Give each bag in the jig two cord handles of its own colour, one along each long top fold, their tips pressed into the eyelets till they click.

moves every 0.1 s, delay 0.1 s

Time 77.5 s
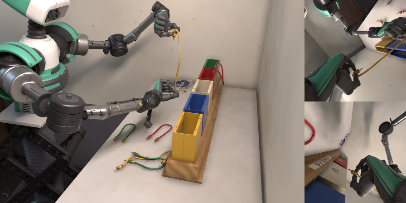C525 R525616529592505538462497592000t519535605i519556607m506545562r490543556l478542551e435591426 L523556532569516429572488568000t518465607i520444608m507455563r490457556l478458551e454590620

R506479458500510499500 L519495471498493499500
R506484457500510500500 L518500468498493500500e509493481
R507486456500510500500 L517502466498493500500
R507487455500510500500 L516504465498492499500
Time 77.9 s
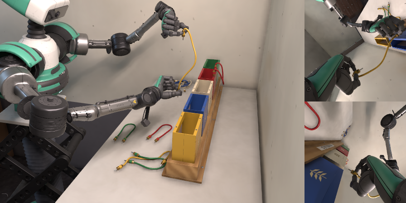C525 R528608510597504525475497597000t519535605i519556607m506545562r490543556l478542551e426589418 L531555519575514436565489575000t518465607i520444608m507455563r490457556l478458551e459587611

R506490455501509499500 L516506463498492499500
R507492454501509499500 L515507461498493499500
R507494453500510500500 L514509460498493499500
R507495453500510500500 L513512459498493499500e505497473
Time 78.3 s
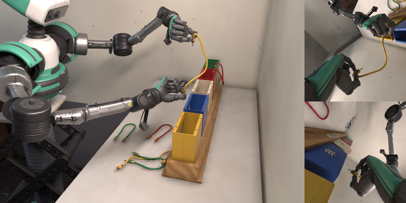C525 R531603491599503512488496599000t519535605i519556607m506545562r490543556l478542551e418588413 L538557504582512444557491581000t518465607i520444608m507455563r490457556l478458551e462586600

R507496454500510499500 L512513458497493499500e504496472
R508497454500510499500 L511513457497493500500
R507499454500510500500 L509514456498493500500
R507500454500510500500 L509517455498493499500
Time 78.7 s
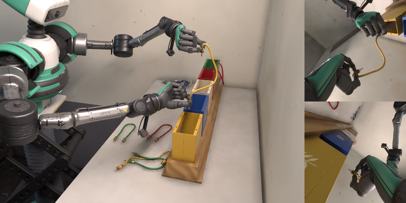C525 R535602471600503497503496600000t519535605i519556607m506545562r490543556l478542551e412588409 L544562487587510452549493587000t518465607i520444608m507455563r490457556l478458551e463585586

R507501456500509499500 L508517456498493499500
R506502464500508499500 L506515462498494500500
R504502472500506500500e495499498 L503512471499495500500e496494475
R503502482500504500500e498498499 L502510482499497499500e498493485
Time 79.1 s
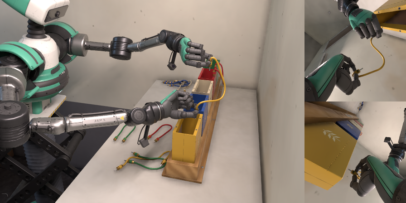C525 R537603453599502485515496599000t519535605i519556607m506545562r490543556l478542551e408588408 L547569470591509459541495591000t518465607i520444608m507455563r490457556l478458551e462583572

R502501489500503500500e499499499 L502506490499498499500e498495491
L501503495e499498495
hold
Rt501511495i503488492
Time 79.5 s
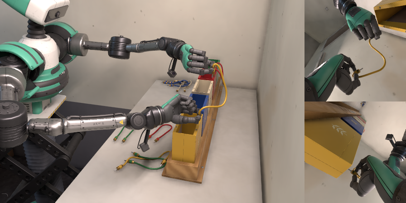C525 R538604449598502482518496598000t519535605i519556607m506545562r490543556l478542551e408588408 L548572466592507462539496592000t518465607i520444608m507455563r490457556l478458551e462582570

R500499500
hold
hold
hold
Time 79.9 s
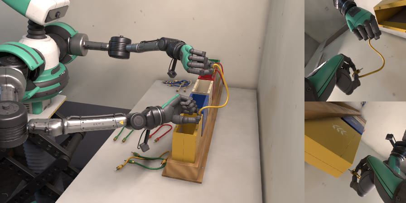C525 R538604449598502482518496598000t519535606i519556607m506545562r490543556l478542551e408588408 L548571466592507462539496592000t518465607i520444608m507455563r490457556l478458551e462582570

R499502500
R498504499
R498505499
R498505499
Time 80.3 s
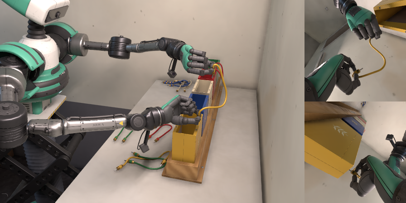C525 R538605449598502482518496598000t519535606i519556607m506545562r490543556l478542551e407589408 L548572466592507462539496592000t518465607i520444608m507455563r490457556l478458551e462582570

R499505499
R499506499
R499505499
R499504500
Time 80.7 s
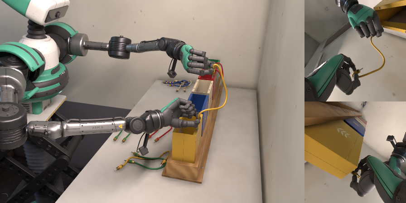C525 R537608448598502482518496598000t519535606i519556607m506545562r490543556l478542551e407590408 L548572466592507462539496592000t518465607i520444608m507455563r490457556l478458551e462582570

R499503500
R500503500
R500503500
R500503500
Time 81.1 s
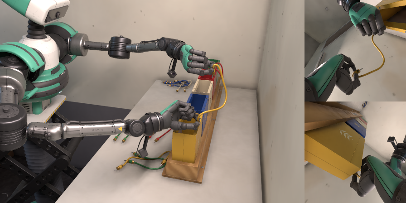C525 R537609448598502482518496598000t519535606i519556607m506545562r490543556l478542551e407590408 L548572466592507462539496592000t518465607i520444608m507455563r490457556l478458551e462582570

R500503500
R500504500
R500505500
R500506500
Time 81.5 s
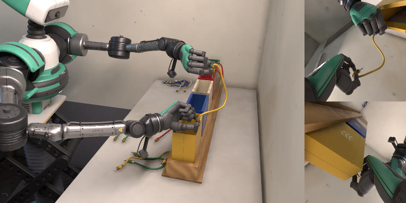C525 R537610448598502482518496598000t518535605i519556607m506545562r490543556l478542551e407591408 L548571466592507462539496592000t518465607i520444608m507455563r490457556l478458551e462582570

R500507500
R500507500
R500500500500500500500
R501498499
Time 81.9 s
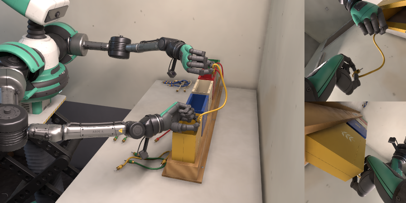C525 R537611448598502482518496598000t518535605i519556607m506545562r490543556l478542551e407591408 L548571466592507462539496592000t518465607i520444608m507455563r490457556l478458551e462582570

hold
hold
hold
hold
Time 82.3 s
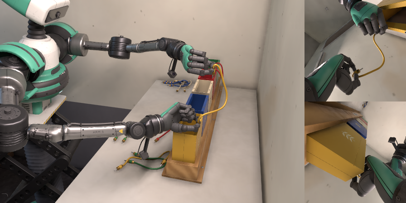C525 R537610448598502482518496598000t519535606i519556607m506545562r490543556l478542551e408591408 L548572466592507462539496592000t518465607i520444608m507455563r490457556l478458551e462582570

Rt500510496i502489493
R498498500t500504498i501495497
R490497502t500499500i499500500
R480497502t500499500i496501500 L499501500
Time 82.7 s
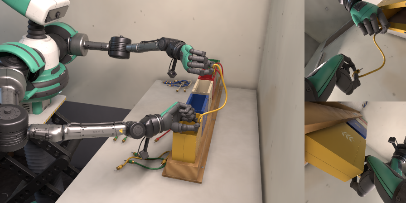C525 R537610448598502482518496598001t519535606i521556608m506545562r490543556l478542551e406591408 L548572466592507462539496592000t518465607i520444608m507455563r490457556l478458551e462582570

R472495502t500498500i499501500 L497508500
R468494500t500497500i499503500m500500501 L494517501e502505510
R470494497t499494501i499507500m500499505r500499502l500500503 L492527503
R475494494t499496501i499507500m500498507r500498506l501498505 L492533503
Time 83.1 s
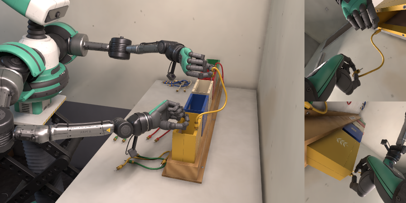C525 R525608448598502482518496598005t519532606i518559608m506545563r490543556l478542551e395589404 L547576466592507462539496592000t518465607i520444608m507455563r490457556l478458551e462584573

R483495492t499498500m500498508r500498504l501497505 L492536503
R490497492m500500506r500498506l501498504 L492536502
Rm500501504r500499505l500500503 L492536502500500501500
R499500499m500501503l500500502 L493535502e497519506
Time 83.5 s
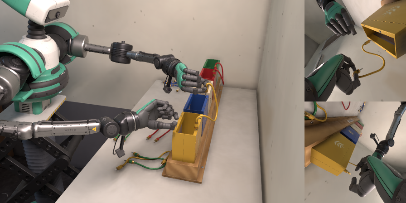C525 R519606445598502482518496598010t518529606i518565608m506543572r490540562l479539557e390586403 L543591467592507462539496592000t518465607i520444608m507455563r490457556l478458551e462593577

Rl500500502 L495531502e497515504
Rr500500501 L496526501
Rr500500501 L497519500
L499512500
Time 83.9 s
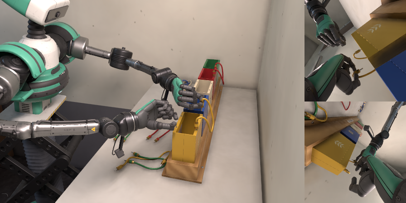C525 R519606445598502482518496598011t518529606i518565608m506543574r490540565l478539559e390586403 L542604468592508462539496592000t518465607i520444608m507455563r490457556l478458551e461599578

L500505500
hold
hold
hold
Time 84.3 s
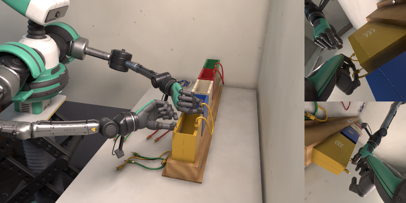C525 R519606445598502482518496598011t518529606i518565608m506543574r490540566l478539559e390586403 L542606467592508462539496592000t518465607i520444608m507455563r490457556l478458551e461599578

hold
hold
L499501500
L499503501
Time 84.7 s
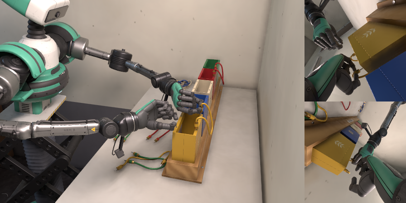C525 R519606445598502482518496598011t518529606i518565608m506543574r490540566l478539559e390586403 L542606467592508462539496592000t518465607i520444608m507455563r490457556l478458551e460599578

L499505501
L499505502
L499505501
L500503501
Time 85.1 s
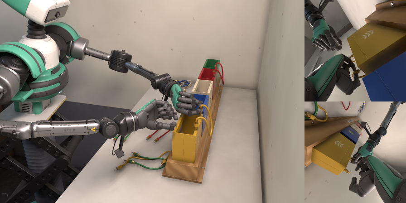C525 R519606445598502482518496598011t518529606i518565608m506543574r490540566l478539559e390586403 L541608468592508462539496592000t518465607i520444608m507455563r490457556l478458551e460601579

L500503500
L501503500
L501503500
L501503501
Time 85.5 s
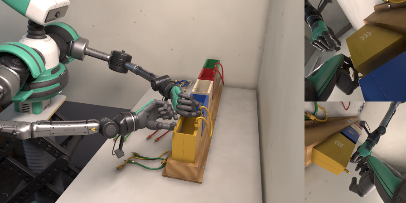C525 R519606445598502482518496598011t518529606i518565608m506543574r490540566l478539559e390586403 L541610468592508462539496592000t518465607i520444608m507455563r490457556l478458551e460600578

L500504501t503488494
L500505501
L500505500
L500506500
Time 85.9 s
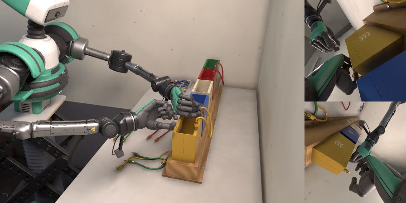C525 R519606445598501482518496598011t518529606i518565608m506543574r490540566l478539559e390586403 L541610468592508462539496592000t519465607i519444607m507455563r490457556l478458551e460600578

L500506500
L500506500
hold
hold
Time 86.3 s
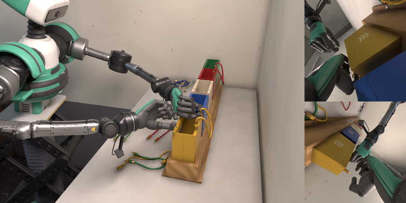C525 R519606445598501482518496598011t518529606i518565608m506543574r490540566l478539559e390586403 L541611468592507462539496592000t519465607i519444607m507455563r490457556l478458551e460600578

L501500500
hold
hold
hold
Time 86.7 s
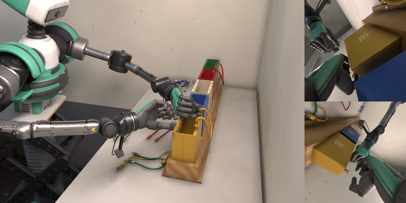C525 R519606445598502482518496598011t518529606i518565608m506543574r490540566l478539559e390586403 L542611468592508462539496592000t519465607i520444607m507455563r490457556l478458551e460600578

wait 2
Lt501493498i501508495
L499499501t500499500i500501500
L493495508t500501500i500499500
L488489518t500502500i500499500
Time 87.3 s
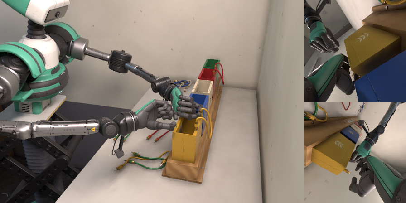C525 R519606445598502482518496598011t518529606i518565608m506543574r490540566l478539559e390586403 L541611468592508462539496592002t519466607i519444608m507455563r490457556l478458551e459603580

L488480533499499500500t500503500i500498499
L489473543499499502500t499506501i499492500m500501504r500501502l500501501
L492472549499497505500t499504500m500502507r500502506l501502505
L496473551498494509500t499502499i499494500m500502507r500501504l500501503
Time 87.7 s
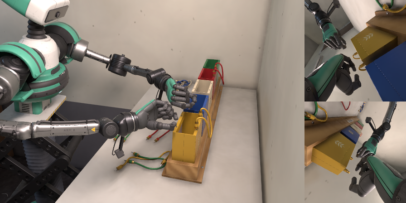C525 R519606445598502482518496598011t518529606i518565608m506543574r490540566l478539559e390586403 L536601485593511464537498593009t518471607i519437608m507456567r490458558l478459553e457608595

L498477552497492512500i499498500m499500506r500503504l501502505
L500479552497491514500m499499504r500502504l501501504
L501483553497491515500m500499503
L502485555496490515500m500500502
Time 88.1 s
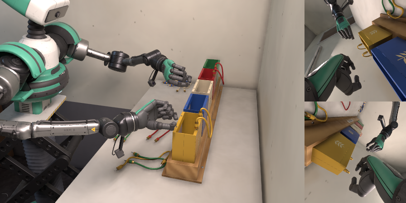C525 R519606445598502482518496598011t518529606i518565608m506543574r490540566l478539559e390586403 L535594505593524473526507596010t518471606i518435608m506456573r490461563l479461558e454608609

L502489556496490515500r500500502l500500502e489497529
L503492555497490515500
L503496555497490515500r500499501l500500501
L504498556497491515500
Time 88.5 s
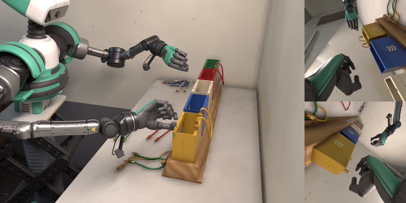C525 R519606445598502482518496598011t518529606i518565608m506543574r490540566l478539559e390586403 L536591528589543484510516598010t518471606i518435608m506457574r490461566l479461560e449606622

L504502556497491515500
L504504555497490514500
L504508555497490514500
L505511555497490515500
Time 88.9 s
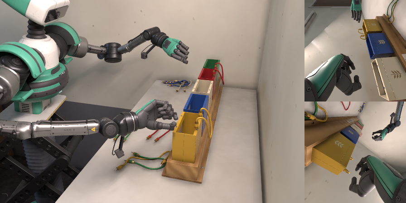C525 R519606445598502482518496598011t518529606i518565608m506543574r490540566l478539559e390586403 L537593552580560493493521597010t518471606i518435608m506457574r490460566l479461560e442603632

L505514554497490515500
L505516553497490515500
L504519552497491515500
L504521551497491514500
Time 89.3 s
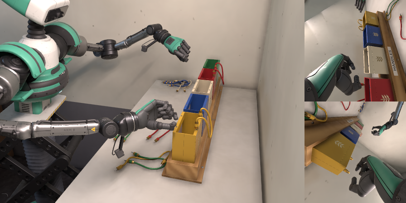C525 R519606445598502482518496598011t518529606i518565608m506543574r490540566l478539559e390586403 L538599575566575500474523594010t518471606i518435608m506457574r490460566l479461560e436601639

L504524550497490514500
L504526550497490514500
L504529548497490515500
L504531547497490515500e498497503
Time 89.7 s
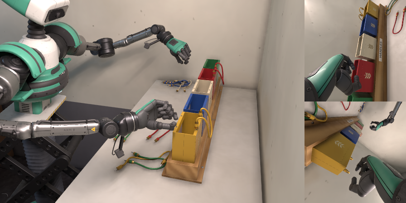C525 R519606445598502482518496598011t518529606i518565608m506543574r490540566l478539559e390586403 L539610596549587503457521588010t518471606i518435608m506457574r490460566l479461560e432600642

L504532545497491514500e500497501
L504534544497491514500
L503537542497490514500
L503539541497490514500
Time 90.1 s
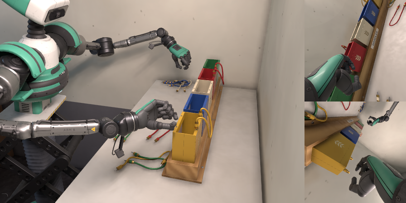C525 R519606445598502482518496598011t518529606i518565608m506543574r490540566l478539559e390586403 L539625615529596503442515580010t518471606i518435608m506457574r490460566l479461560e433600642

L503541539498491514500
L504541536498491514500
L503536528498492512500
L501529519499494509500
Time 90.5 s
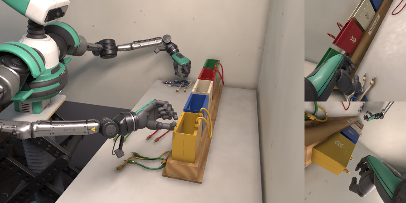C525 R519606445598502482518496598011t518529606i518565608m506543574r490540566l478539559e390586403 L539642631508600501430505571010t518471606i518435608m506457574r490460566l479461560e440601635

L501521511499496506500
L501514506500497504500
L501506503
L500502501
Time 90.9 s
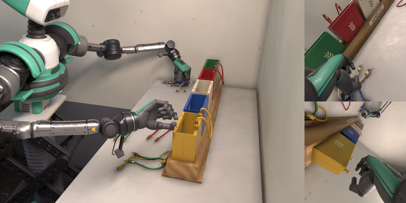C525 R519606445598502482518496598011t518529606i518565608m506543574r490540566l478539559e390586403 L539651635500600499426500567010t518471606i518435608m506457574r490460566l479461560e444600631

hold
hold
hold
L495504495500499500500
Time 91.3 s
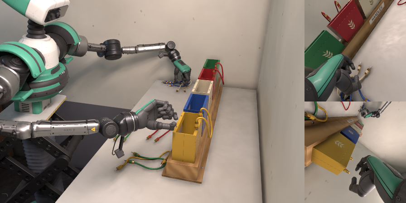C525 R519606445598502482518496598011t518529606i518565608m506543574r490540566l478539559e390586403 L539651635500600500426500567010t518471606i518435608m506457574r490460566l479461560e444600631

L491509491
L489515491
L491516492
L494517495
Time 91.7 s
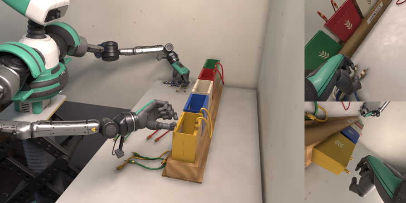C525 R519606445598502482518496598011t518529606i518565608m506543574r490540566l478539559e390586403 L536655632500600500425500567010t518471606i518435608m506457574r490460566l479461560e438605635

L497515498
L500511499
L500508499
L500504500
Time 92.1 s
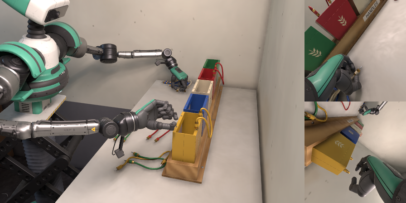C525 R519606445598502482518496598011t518529606i518565608m506543574r490540566l478539559e390586403 L535661631500600500425500567010t518471606i518435608m506457574r490460566l479461560e438607634

hold
Lt499500500
hold
Lt499497500i500502501
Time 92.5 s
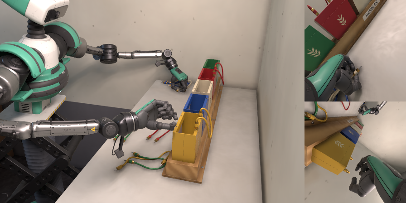C525 R519606445598502482518496598011t518529606i518565608m506543574r490540566l478539559e390586403 L535661631500600500425500567010t518471606i518435607m506457574r490460566l479461560e438607634

Lt500495500i500504501
hold
Li500505500
Li501505500
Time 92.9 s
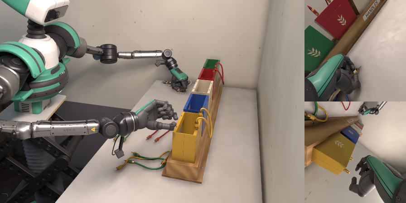C525 R519606445598502482518496598011t518529606i518565608m506543574r490540566l478539559e390586403 L535661631500600500425500567004t518466606i518438608m506457574r490460566l479461560e438607634

Lt500499500i501505500
Lt500502500i500501500
Lt500500499i500501499m500500499r500500499l500500499
L499501500t500497498i500503498m500500497r500500497l500500497
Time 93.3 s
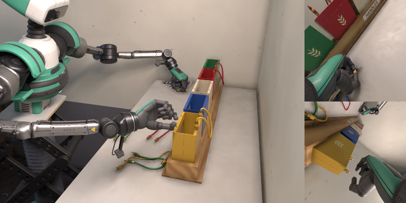C525 R519606445598502482518496598011t518529606i518565608m506543574r490540566l478539559e390586403 L535661631500600500425500567003t517467606i518441607m506457574r490460566l479461560e438607634

Lt501495498i501505498l501500497
L499501501i501504498m500500497r500500497
Lt501495498i501505498m500500497r500500497l501499498
Lm500500497l501500498
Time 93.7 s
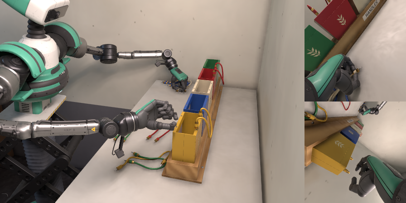C525 R519606445598502482518496598011t518529606i518565608m506543574r490540566l478539559e390586403 L535661631500600500425500567001t518465605i519443606m506457570r490460562l479461557e438607635

Lm500500497r500500497l500500498
Lm500500497l500500498
L500499500t501494497i501506498m500500497r500499497l500500498
L500497500t501489495i502510495m500500497l500499498
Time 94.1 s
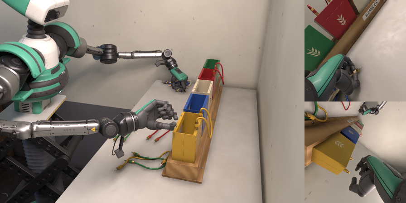C525 R519606445598502482518496598011t518529606i518565608m506543574r490540566l478539559e390586403 L535661631500600500425500567000t518465605i519443606m506456566r490460559l479460554e438607635

L500494499t501488494i502512494m500499498
L498492494t502487494i502512494m500499498r499499499l500499499
L496492488l500499499
L493492481i502512493m500499499r500499499
